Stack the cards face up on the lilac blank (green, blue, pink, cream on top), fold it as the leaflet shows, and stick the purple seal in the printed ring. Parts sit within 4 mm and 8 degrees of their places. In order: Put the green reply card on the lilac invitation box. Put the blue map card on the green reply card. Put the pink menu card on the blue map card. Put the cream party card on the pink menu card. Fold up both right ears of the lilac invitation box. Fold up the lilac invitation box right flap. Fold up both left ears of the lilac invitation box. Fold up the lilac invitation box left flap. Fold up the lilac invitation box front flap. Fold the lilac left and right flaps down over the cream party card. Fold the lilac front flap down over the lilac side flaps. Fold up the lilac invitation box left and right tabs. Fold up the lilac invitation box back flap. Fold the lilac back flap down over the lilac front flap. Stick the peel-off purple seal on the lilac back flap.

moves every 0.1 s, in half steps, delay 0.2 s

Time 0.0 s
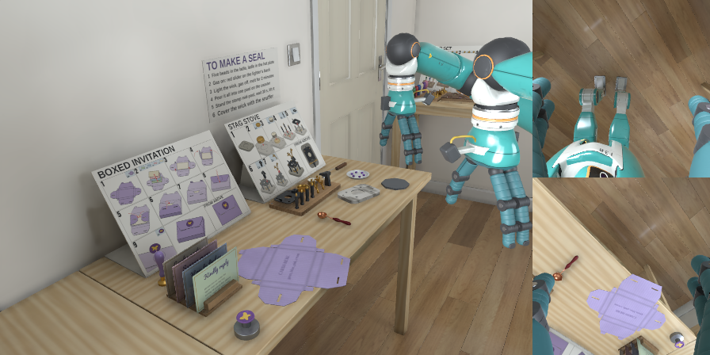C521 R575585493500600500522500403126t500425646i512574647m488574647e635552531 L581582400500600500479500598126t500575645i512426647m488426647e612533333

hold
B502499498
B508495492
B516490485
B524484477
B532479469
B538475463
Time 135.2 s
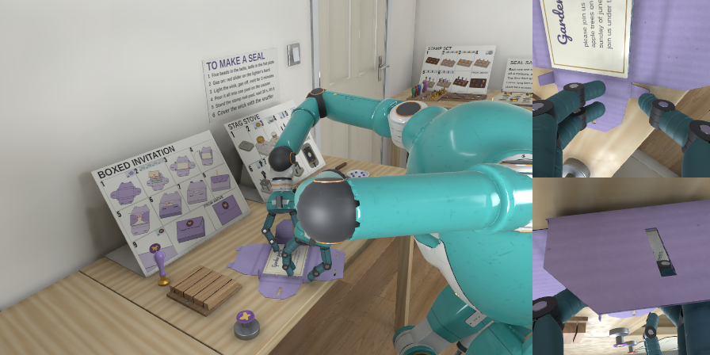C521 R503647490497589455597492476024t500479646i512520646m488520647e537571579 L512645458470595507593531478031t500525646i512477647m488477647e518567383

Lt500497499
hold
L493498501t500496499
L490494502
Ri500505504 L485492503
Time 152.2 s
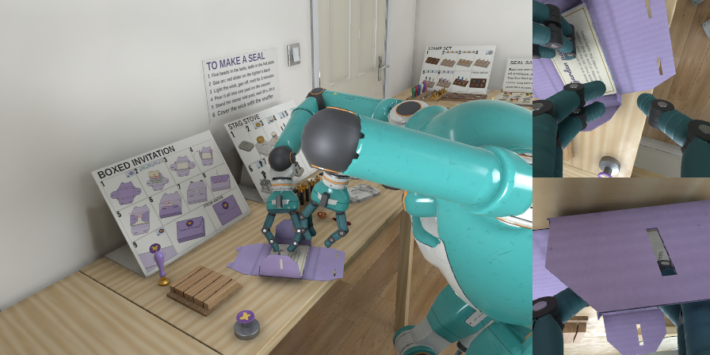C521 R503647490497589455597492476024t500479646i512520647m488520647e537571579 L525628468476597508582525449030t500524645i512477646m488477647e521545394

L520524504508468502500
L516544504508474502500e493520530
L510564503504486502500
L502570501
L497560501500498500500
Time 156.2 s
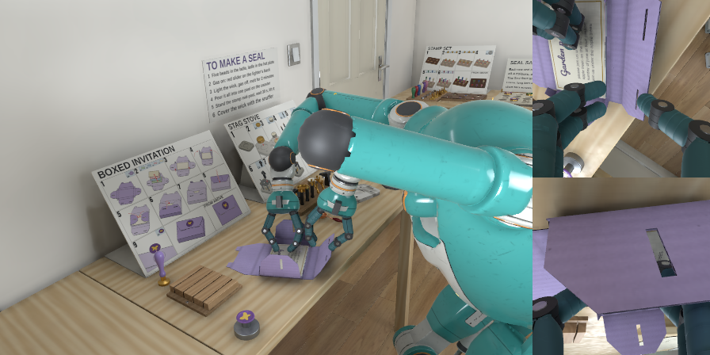C521 R503647490496589455597492476024t500479646i512520646m488520647e537571579 L526632470470595507593530478028t500524645i512479646m488479647e520547401

L549544488t500501500i500503500m500505500
L533554493t500496499i500502499m500502499
L515550497t500497500i500502500m500503500
L497536501t500490500
L482516504t500498499i500502499m500503499
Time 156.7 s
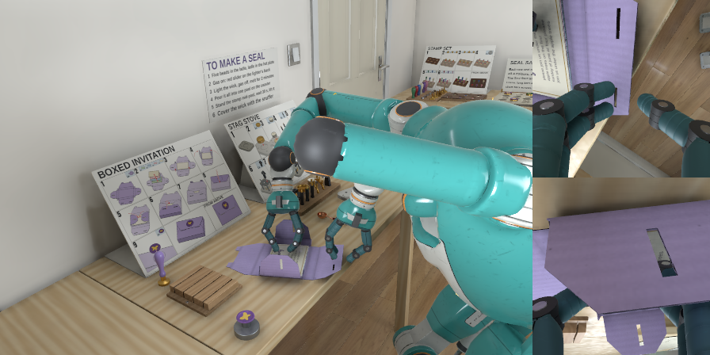C521 R503647490497589455597492476024t500479646i512520646m488520647e537571579 L537642467470595507592531478021t500523645i512486646m488485646e519551406

L475500505t500499500i500501500m500501500
L474490507t500499500m500501500
L468478510500500496500t500493499i500503499m500504499
L461470509497502492500t500489496i500507497m500508497e507472479
L459470510497500492500t500488496i500508497m500509497
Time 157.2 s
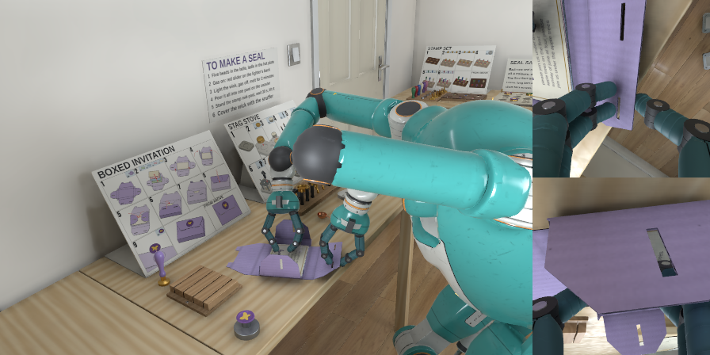C521 R503647490497589455597492476024t500479646i512520646m488520647e537571579 L533643468470595507593530478014t500519645i512488646m488488646e518554406

L460476511497500492500t500493497i500505498m500505498
L469484508498500490500t500498500i500502501m500502500
L481494506498500490500t500501501i500499501m500500501
L491500504t500502501i500499501
Lt500501501m500499501
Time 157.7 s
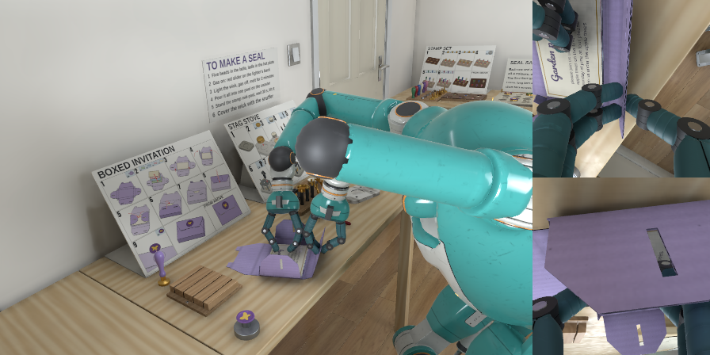C521 R503647490497589455597492476024t500479646i512520646m488520647e537571579 L524637470478598505595522477000t500510643i512494644m488494645e519550401

Lt500501501i500498501
Lt500504502i500500502m500501501
Li500501501m500503501
Li500503501
Lt500498500i500500499m500500499
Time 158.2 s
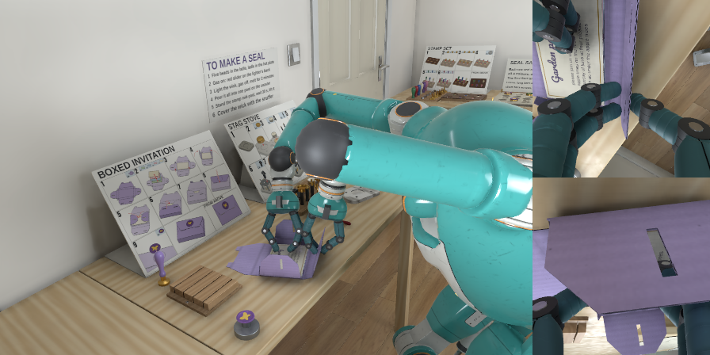C521 R503647490496589455597492476024t500479646i512520646m488520647e537571579 L523637471480598505595521477006t500516645i512492646m488494646e519551401

Lt500493497i500502498m500502498
Lt500488495i500505497m500505497
Lt500488495i500507497m500507497
hold
Lm500507497
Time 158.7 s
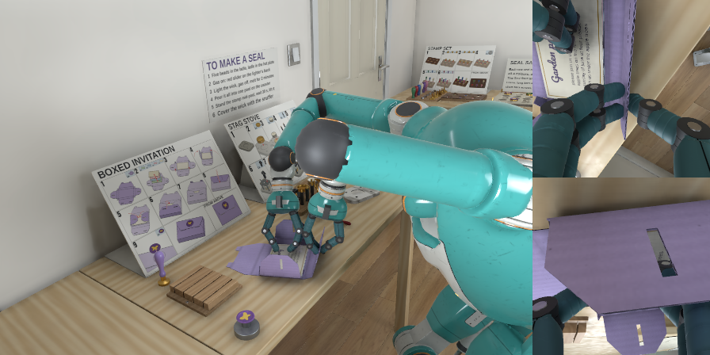C521 R503647490497589455597492476024t500479646i512520646m488520647e537571579 L523637471480598505595521477000t500511644i512496644m488497645e519551401

Li500505498
Lt500491496
hold
hold
L483502502497500489500t500489495i500507497m500509496
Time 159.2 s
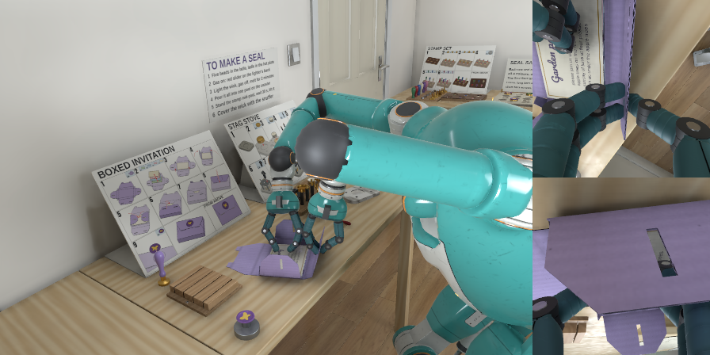C521 R503647490497589455597492476024t500479646i512520646m488520647e537571579 L523637471480598505595521477000t500511644i512496644m488497645e519551401

L470504505494500477500t500488495
L469510506493500471500i500507497
Ri500507505 L474512507493500474500
L483510502497500485500
L493504501i500508497
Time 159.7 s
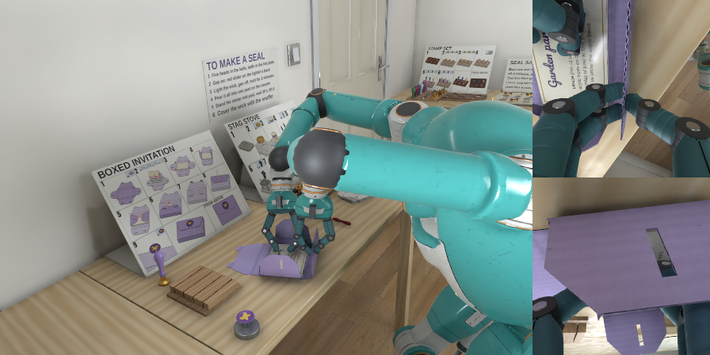C521 R503647490496589455597492476024t500479646i512520646m488520647e537571579 L519637472496600501597504476000t500510644i512497644m488497645e518554400

L496496500501500503500
Ri500507504 L493488501502500505500
L490486502501498507500
L490486502501500507500
L490486502501500507500t500488495i500509496m500511495
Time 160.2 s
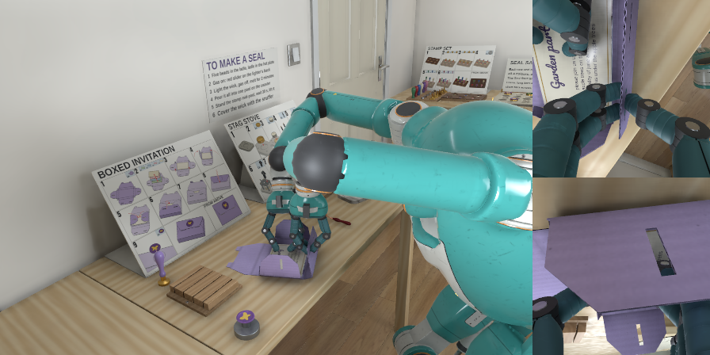C521 R503647490497589455597492476024t500479646i512520647m488520647e537571579 L517636472497600501597503476000t500510644i512497645m488497645e517556400

L487488502502500505500
L485490503502500505500
Ri500507503 L485492503501500507500
Le504486502
Lt500490496i500507496m500508496
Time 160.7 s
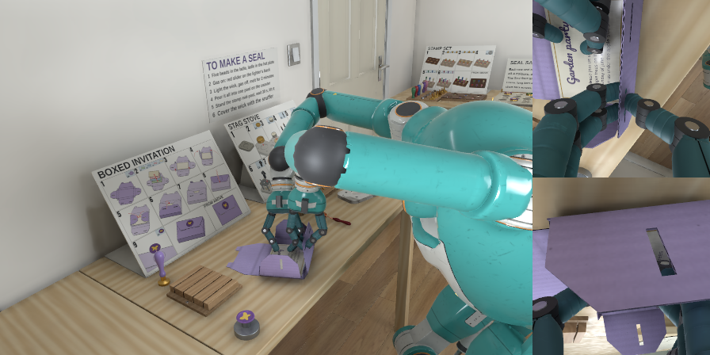C521 R503647490497589455597492476024t500479646i512520647m488520647e537571579 L515633473491600502597509476000t500511644i512497645m488497646e518553400

L500494500t500497499i500502499m500503499
R502526505 L505492498t500501500i500499500m500499500
R500520504 L511486497t500502500i500498500m500498500
R499510506 L518480496t500503500i500497500m500497500
R500490504 L523474494t500503500i500496500m500496500
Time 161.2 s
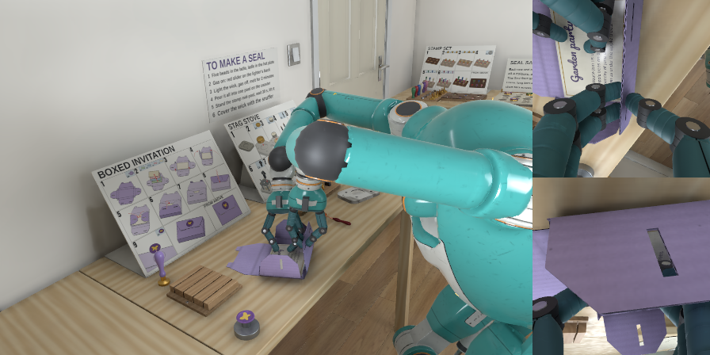C521 R502647490497589455597492476024t500479646i512521646m488520647e537571579 L515632472490599502597510476000t500513645i512495646m488496646e519551400

R501468503 L526470493502500501500t500503500i500493500m500492500
R500444500i500500499 L530480491503500508500t500508500i500489501m500488500
R502434501500502500500i500495498 L533494488503500515500t500506500i500490501
R501434498503508495500i500495497 L540502485506500523500t500502501
R497440496506516492500i500496498 L546502481507500529500t500499500
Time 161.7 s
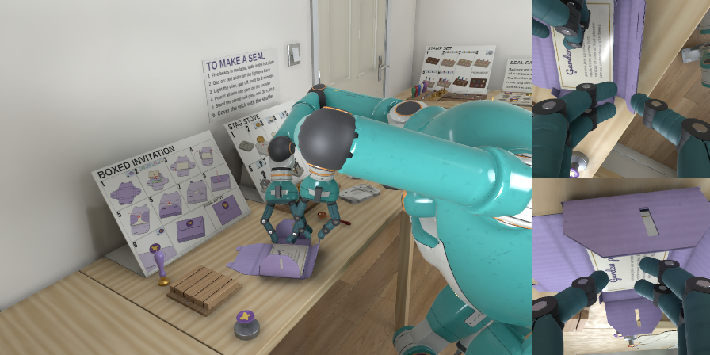C521 R502638491496590456597493476027t500479646i512525649m488520647e539568580 L522626471485599504596515477017t500519645i512486646m488486646e521546398

R498464495509522487500 L547502480508500531500t500499500e514466521
R499488493511528483500 L547508480507500529500i500499500
R497500492512530481500 L538530484506500523500m500499500
R497502492512530481500e475492475 L526552489505500516500
R497502494512530481500 L514556496503500508500
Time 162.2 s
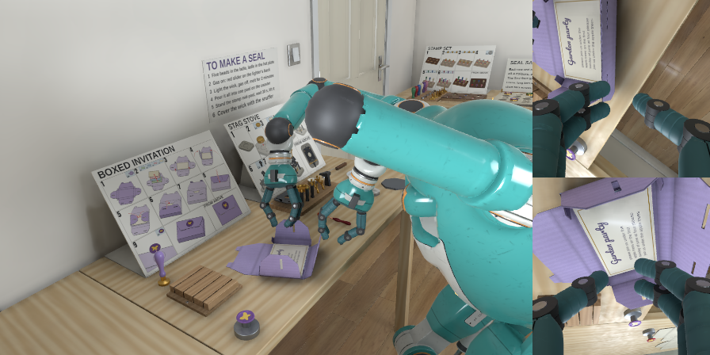C521 R502628490498593464589485457024t500479646i512520647m488520647e537563578 L533627466460591510588542478022t500520645i512481647m488482646e523538402

R497500494512532481500 L505546498
R499500493512532481500 L500528500
R499502493512532481500 L500510500
R497502494514530482500 Le503494504
R497500494514530482500
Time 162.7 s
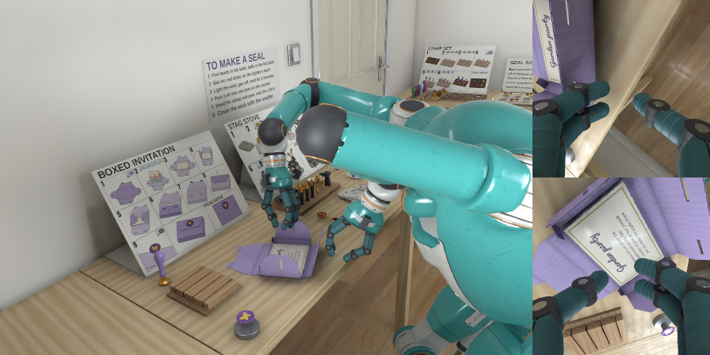C521 R502628489505597475569478431024t500479646i512520647m488520647e531561571 L536638465455588511586547479022t500520645i512481647m488481646e520547410

R498500495512532481500
R498502495512532481500e483494473
R497502494512530481500
R497500492512530481500
R497500494512532481500
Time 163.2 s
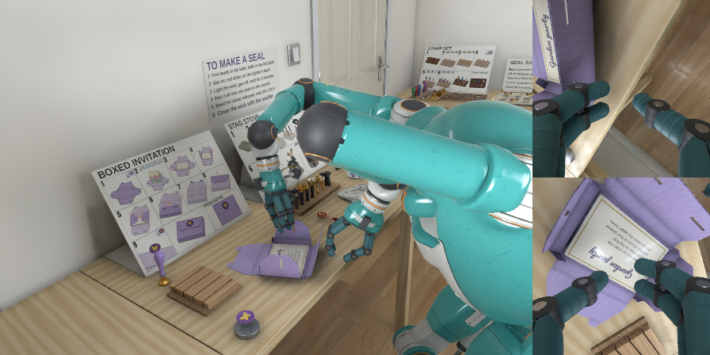C521 R501628487515598484541479411024t500479646i512520647m488520647e525560564 L536638465455588511586547479022t500520645i512481647m488481646e521547410

R497502494514532482500
R498502495512530481500
R498500495512530481500e487496477
R497502496512530481500
R497500494513530484500
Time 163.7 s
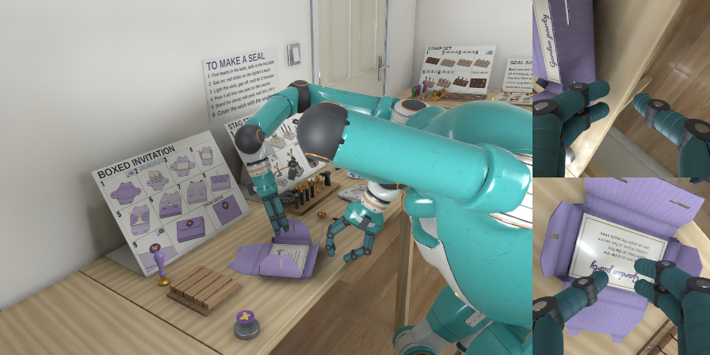C521 R501628486528595489510486402024t500479646i512520647m488520647e521561557 L536638465455588511586547479022t500520645i512481647m488481646e521547410

R497502496513530484500 L500502500
R497502494510528485500
R497510496507520488500
R498514499505512491500
R500510500
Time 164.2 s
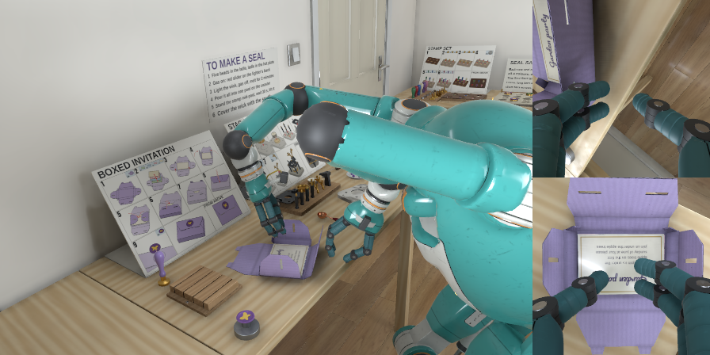C521 R500629484540591490480498402024t500479646i512520647m488520647e518562551 L536638465455588511586547479022t500520645i512481647m488481646e521546410

hold
hold
hold
hold
hold
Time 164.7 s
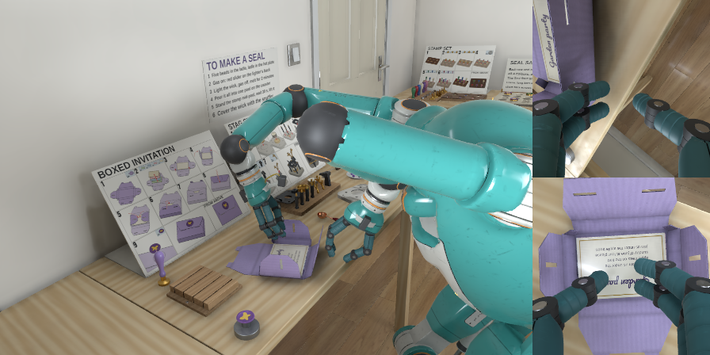C521 R500630484541591491478500402024t500479646i512520647m488520647e517562550 L536638465455588511586547479022t500520645i512481647m488481646e521546410

L501498498
hold
hold
R500500500500502500500
hold
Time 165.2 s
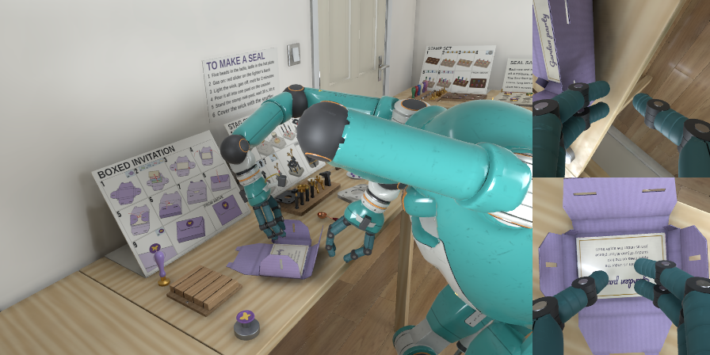C521 R500630484541591491478500402024t500479646i512520647m488520647e517562550 L536638465455588511586547479022t500520645i512481647m488481646e521546410

Rt500499500
Rt500487503i500512503m500512503
Rt500461503i500533503m500532503
Rt500439493i500556496m500556496
Rt500438481i500562484m500568480
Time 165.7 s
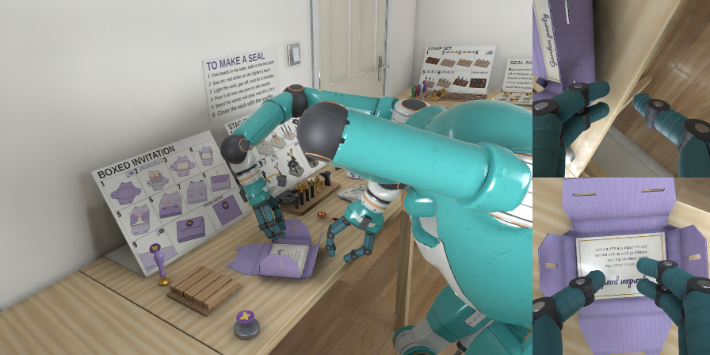C521 R500630484541591490477500403039t500471648i512527649m488527649e517562551 L536638465455588511586547479022t500520645i512481647m488481646e521546410

Rt500461482i500544483m500550479
Rt500478484i500527484m500527484
Ri500514490m500510492
Ri500508494
Rt500498497
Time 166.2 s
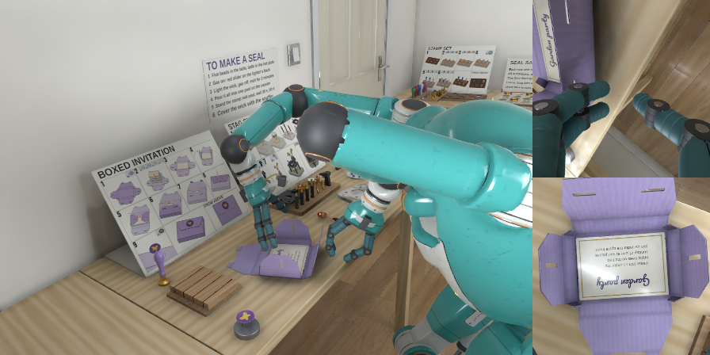C521 R500630484541591490477500403126t500402630i512597633m488600631e517562551 L536638465455588511586547479022t500520645i512481647m488481646e521546410

R500504500
R498522499
R498540499e495512493
R499550502
R500552500
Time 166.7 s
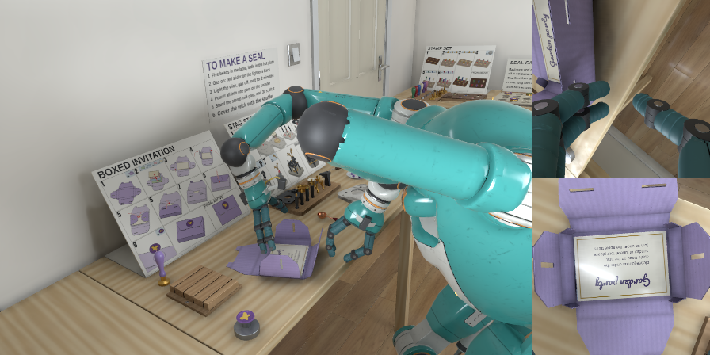C521 R500633484541591490477500403126t500399626i512602629m488601629e517563550 L536638465455588511586547479022t500520645i512481647m488481646e521546410

R501554503
R499552502
R499546502
R502538501t500504504i500495503m500495503
R502524501t500512510i500487508m500487508
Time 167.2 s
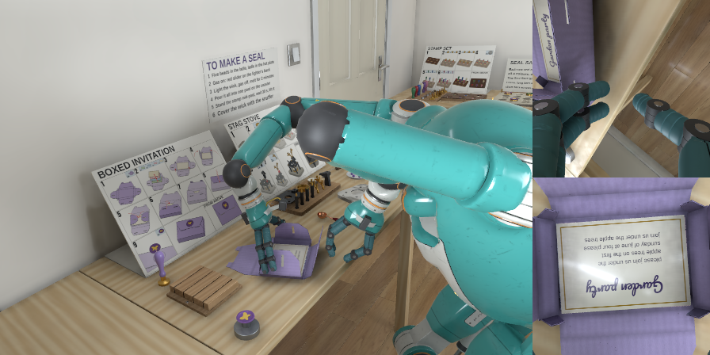C521 R500647484542590490477500403126t500399626i512602629m488601629e516570549 L536638465455588511586547479022t500520645i512481647m488481646e521546410

R500510500t500499500i500487509m500499501
Ri500488508m500503498
R500500500t500498498i500497502m500501500
R500496500t500511508i500498501m500492505
R500494500t500520513i500492504m500485509
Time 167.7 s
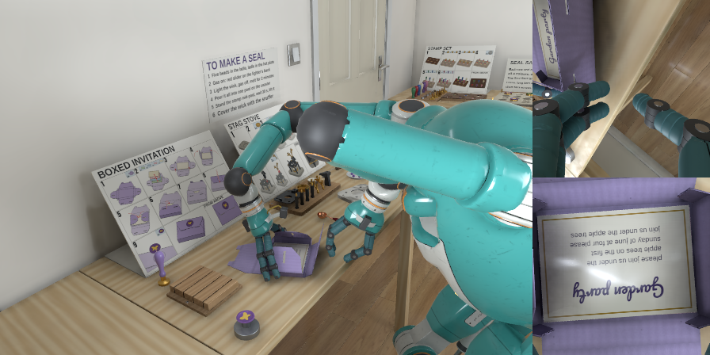C521 R500651485541591490478500403126t500400628i512589638m488598631e515573549 L536638465455588511586547479022t500520645i512481647m488481646e521546410

R500494500t500525513i500484507m500481510
R500496500t500518509i500483507m500485508
R500496500t500517508i500480507m500482507
Rt500516507i500481507
R502498501t500517507i500480507m500485506
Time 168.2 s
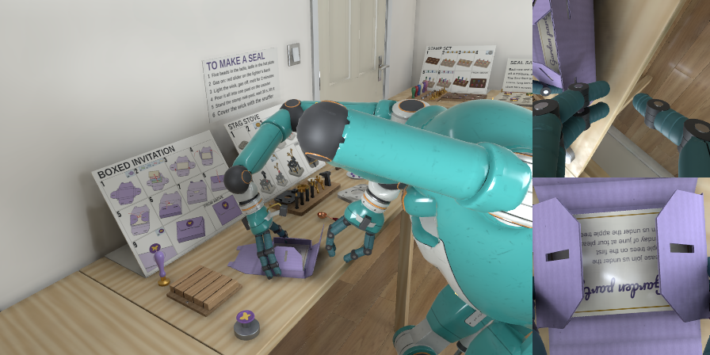C521 R500650485541591490477499403126t500418640i512580642m488582641e515572549 L536638464455588511586547479022t500520645i512481647m488481646e521546410

R502498501t500518507i500480507
R500498500i500480507m500486506
Ri500479507m500485506
hold
hold
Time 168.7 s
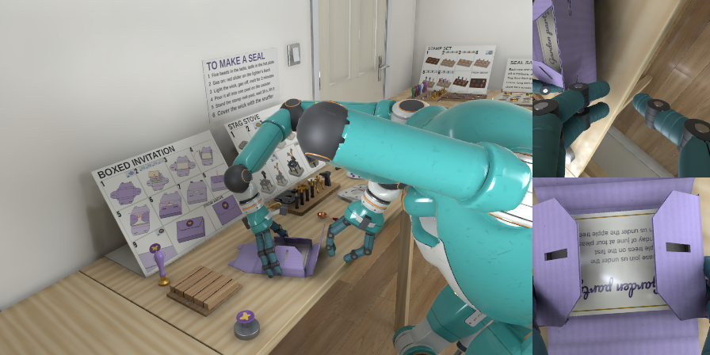C521 R500649485541591490477500403126t500417640i512578643m488580642e516572549 L536638465455588511586547479022t500520645i512481647m488481646e521546410

hold
Rt500513506i500486505m500490504
Rt500508504i500489504m500494503
Rt500506503i500491503m500496502
Rt500509504i500485505m500493503 L498502504
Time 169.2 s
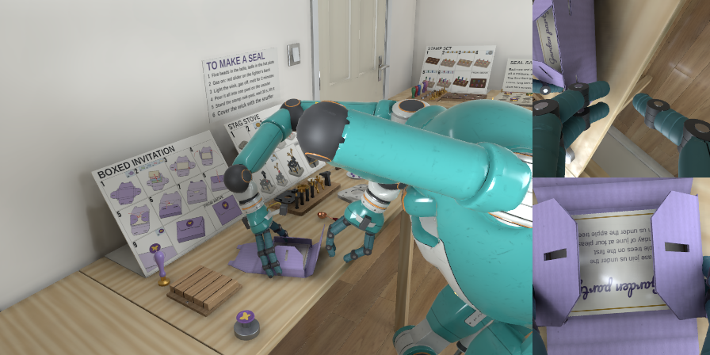C521 R500649485541591490477500403126t500416640i512577644m488579642e516572549 L536638465455588511586547479022t500520645i512481647m488481646e521546410

Rm500492503 L485514512500498504500
Rt500515508i500482507m500488506 L468524522502498510500
Rt500513507i500485506m500491505 L462528521503498511500
Rt500512506i500487505m500493504 L459526513502500513500
Rt500511505i500489504m500494503 L465522506502500513500
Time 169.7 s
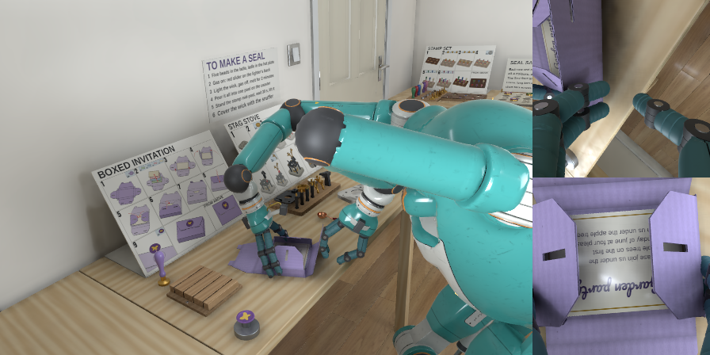C521 R500649485541591490477499403126t500415640i512577645m488579643e516572549 L531641468450586511584551480022t500520645i512481647m488481646e520549413

Rt500510505i500491503m500495502 L469518506504500514500
Rt500509505i500493503m500495502 L475512505505500516500e501512519
L479506505504500518500e500508518
Ri500493503m500496502 L481504506503500515500m500499501e501510516
Rt500508504i500494503e497492494 L481502506502500513500
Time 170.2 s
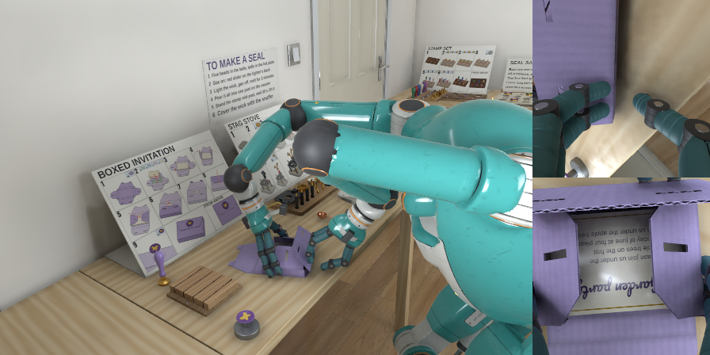C521 R500649485541591490477499403126t500415640i512578644m488580643e516572549 L522646470438577514575564482020t500520645i512483646m488482646e519555417

Ri500495502m500496502 L481500506502500510500i500497502
Rt500507504i500495502m500496502 L482498504502500505500
Ri500496502m500497502 L483496502501500503500i500497501m500498501
Ri500495502 L485494503i500497501
Rt500507503i500496501m500497501 L485494503498500495500m500500499
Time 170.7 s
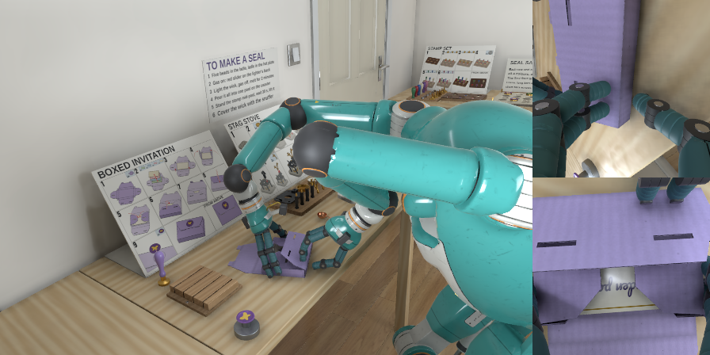C521 R500649485541591490477499403126t500415640i512578644m488581643e515571549 L518645471432572516570569484022t500520645i512482646m488481647e519556418

Rt500506503i500497501 L485496503498500487500m500501500
Rm500497501 L488500501495500479500
Rt500506503i500493503m500496502 L492504503493500471500e502476471
Rt500508504i500489504m500493503 L492506503493500471500
Rt500509504 L495506502493500474500i500501499
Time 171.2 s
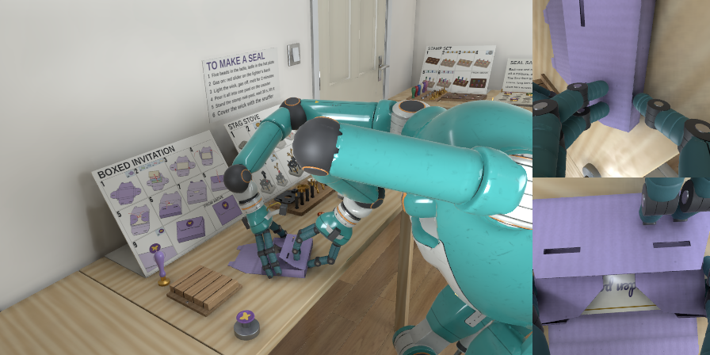C521 R500649485541591490477500403126t500416640i512580643m488582642e515571549 L515644471441579513577561482023t500520645i512480647m488481647e519553413

Ri500489504m500492503 L497504501498500483500
Ri500488505m500492504 L497502501499500493500
Rt500510505i500486505m500491504
Rt500511505i500485505 L500502500m500500499
Ri500486505
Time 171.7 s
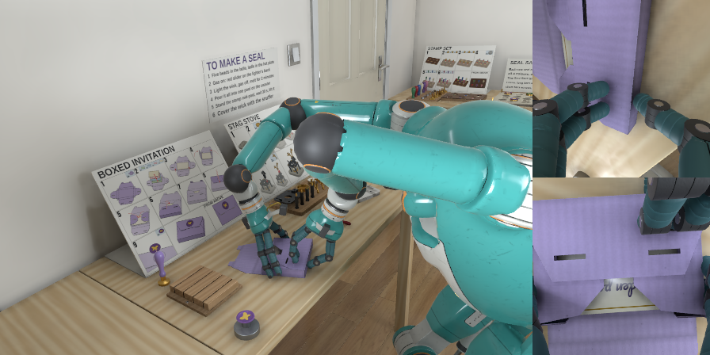C521 R500649485541591490477499403126t500416640i512578644m488580643e515571549 L514645472454588510586547480023t500520645i512481646m488481647e519550408

R500500500502498501500t500510505i500488505 L500508500500500496500
Rt500508504i500491504m500494503 L497512501499500493500
Rt500502501i500497501m500498501 L498510499498500495500t500499500m500499500
Rt500499499i500500499m500501499 L500510500t500496499i500503500m500502500
Rt500498499i500502499m500502499 Lt500494499i500504500m500504500
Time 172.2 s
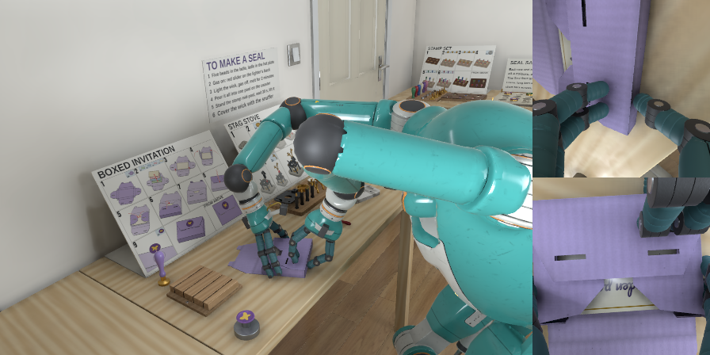C521 R500649485541591490478500403126t500415640i512578644m488580643e515571549 L514646472456589510587545480023t500520645i512480646m488480646e519551408

Rt500497498i500503498m500503498
Rt500496497i500504497m500504497
Rt500494495i500509493m500508494 Lt500496498i500505499
Rt500496496i500509494
Rt500498498 Li500504499
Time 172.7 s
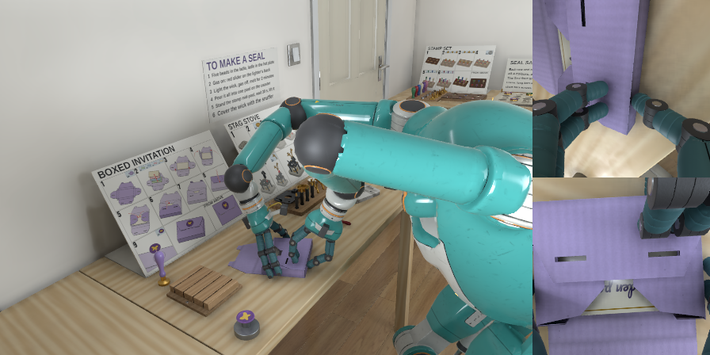C521 R500649485541591491478500402126t500411637i512582641m488585640e515571548 L514646472456589510587545480022t500519646i512480646m488480646e519551408

hold
R500498500i500502499
R500484500 Li500505499
R498468499 Lt500495499
R498458499
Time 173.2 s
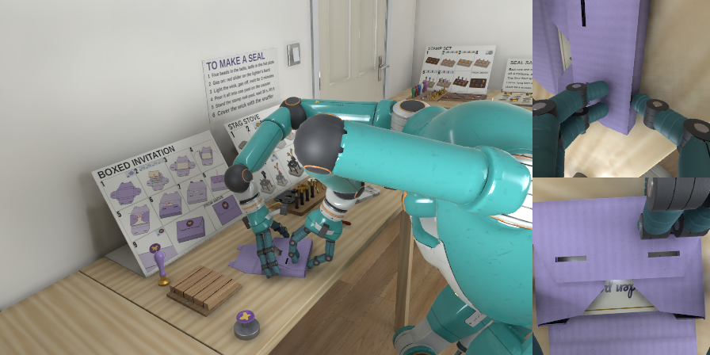C521 R500649485541591491478500402126t500408634i512590636m488591636e515571548 L514646472456589510587545480022t500519645i512480646m488480646e519551408

R499456502t500503503i500495504m500497503
R496462503498496499500t500511508i500487509m500489508
R491472504497488501500t500512508i500487508m500488508
R485484508495478504500t500513508i500486507m500487508
R481496510493472505500t500511505i500487504m500487505 Lt500496499i500504500
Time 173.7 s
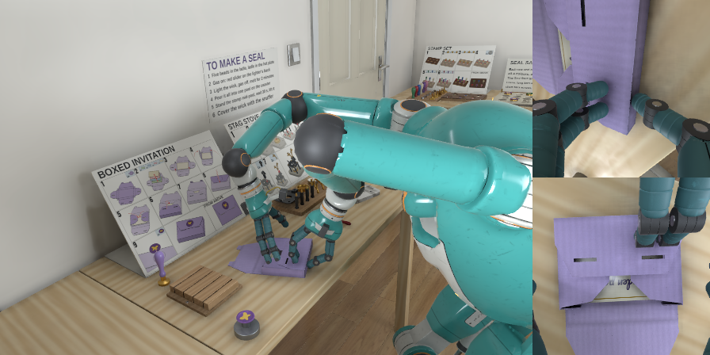C521 R500638485541591491480499402126t500414639i512584641m488585640e516566550 L514646472456589510587545480022t500519645i512480646m488480646e519551408

R477500513490468506500t500509503i500490502m500488503 Lt500497499
R476500515492466507500t500507501i500488501m500489501 Lm500503500
R475502514491464509500t500504500i500487500m500488500e498496495
R475502514491464509500t500505500i500488500m500488500 Lt500498499i500503500
R475500514492464507500t500510500i500488500m500489500
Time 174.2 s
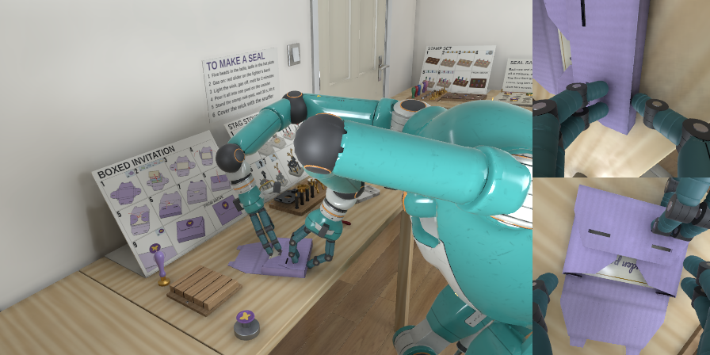C521 R494637488538592495509491401118t500430646i512564647m488565647e516567549 L514646472456589510587545480022t500519645i512480646m488480646e519551408

R476502515492464507500t500510500i500488500m500488500 Lm500502500
R475500514491466509500t500510500i500488500m500488500
R476500515491466509500t500508500i500488500m500488500 Lt500497499m500503499
R476500515492466507500t500509500i500488500m500488500
R476500515490464506500t500509500i500488500m500488500
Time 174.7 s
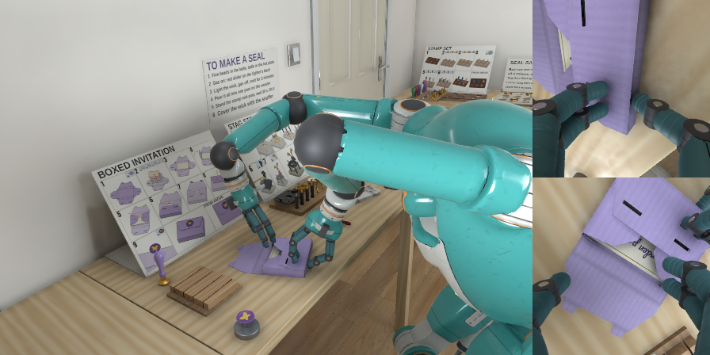C521 R488637492532595498542484411086t500443646i512545647m488547647e516567549 L514646472456589510587545480022t500519645i512480646m488480646e519551408

R475500514489464508500t500510500i500488500m500488500 Lt500496499i500504499
R476502515491466509500t500510500i500488500m500488500e501496503 Lm500504500
R476502515492466507500t500510500i500488500m500488500
R474500516492464507500t500511500i500488500m500488500 Li500505499
R474500516491464509500t500512500i500493500m500488500 Lm500504499
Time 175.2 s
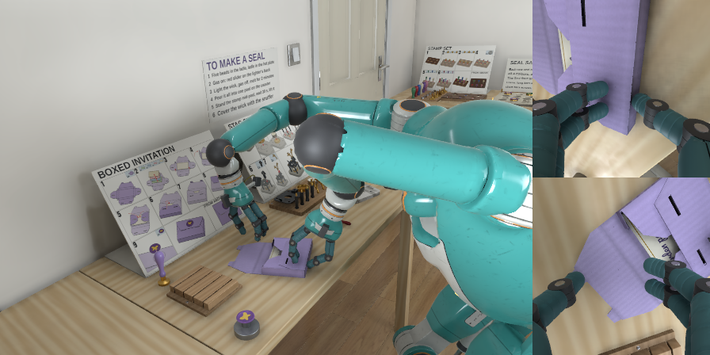C521 R481637496527596499570480431054t500457646i512527647m488529647e516568550 L514646472456589510587545480022t500519645i512480646m488480646e519551408

R476500515491466509500t500512500i500495500m500494500
R476500515491466509500t500513500i500496500m500495500
R477502513492466507500t500513500
R477504513492466507500t500503499i500496499m500496499
R480508512493470505500t500509496i500491497m500492497
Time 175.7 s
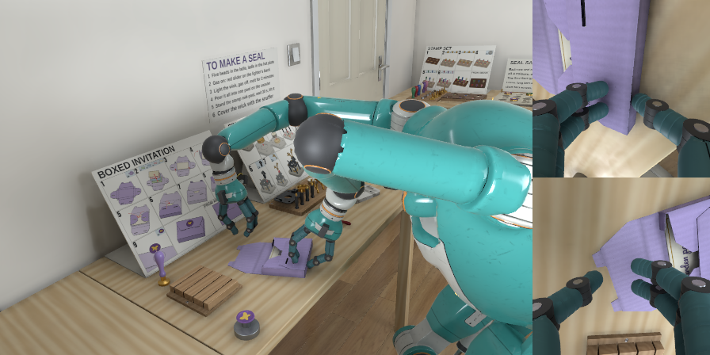C521 R475637500520598498590481460024t500476646i512517647m488516647e517569551 L514646472456589510587545480022t500519645i512480646m488480646e519551408

R485526510495480504500t500503499i500499499m500499499
R491540504496490503500t500508498i500496499m500496499e498514499
R496530503499496502500t500511497i500494498m500494498
R498510499i500494498
R500502500500500500500t500496503i500506502m500506502
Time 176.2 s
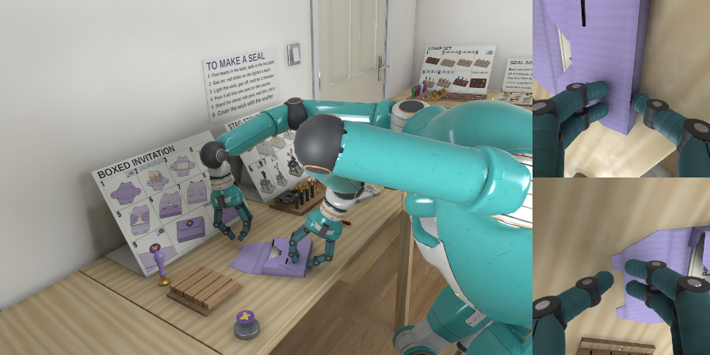C521 R471643502517598497596482479008t500486643i512511645m488511645e517572552 L514646472456589510587545480022t500519645i512480646m488480646e519551408

Rt500492504i500506503m500506503
Rt500495503
R497502501t500499501
R497516501
R498530499
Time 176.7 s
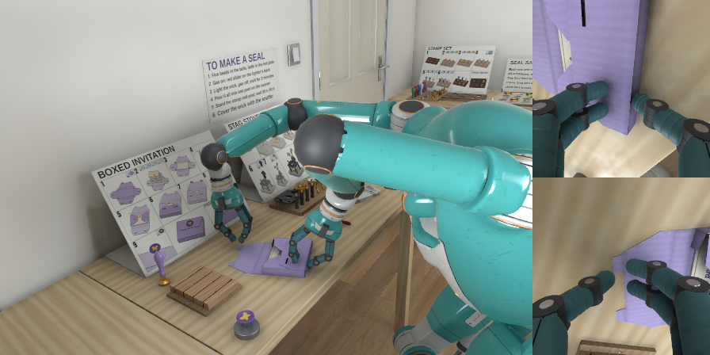C521 R471643502517599497596483479010t500486645i512513647m488513647e517572551 L514646472456589510587545480022t500519645i512480646m488480646e519551408

R500530500
R499520502
hold
R500504500
hold
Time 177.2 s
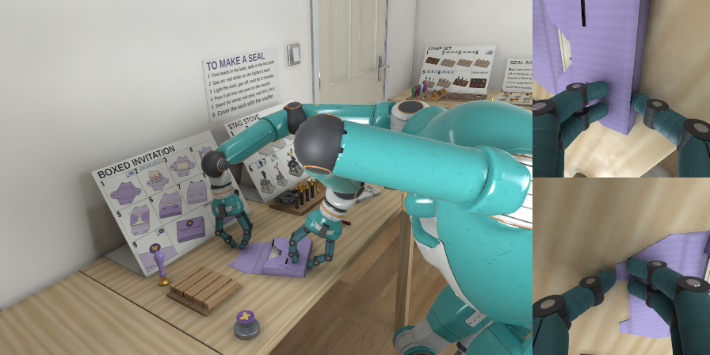C521 R471648502517599497596483479010t500486645i512513647m488513647e516575551 L514646472456589510587545480022t500519645i512480646m488480646e519551408

hold
R510504498501502503500 L498510499497500492500
R518502496501504507500 L497512501496500486500
R521502495502502510500 L497512501497500489500
R518504496503500511500 Lt500495498m500504500
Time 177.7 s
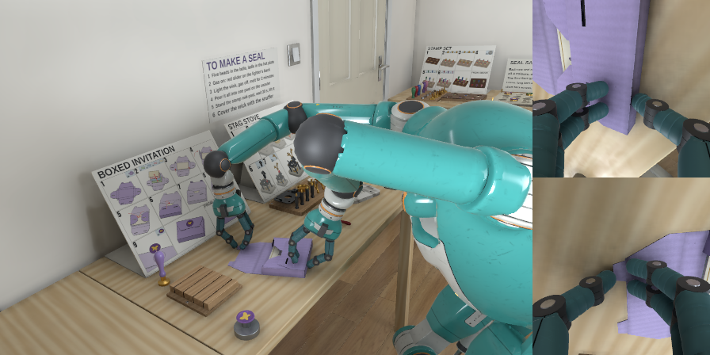C521 R472648501515599497596485478010t500486645i512513647m488513647e517575552 L514646472458590510588543480022t500519645i512480646m488480646e519551408

R515504497503500508500
R513504498500500504500
hold
R505504498500500500500t500506499
R505504498503500506500t500508498
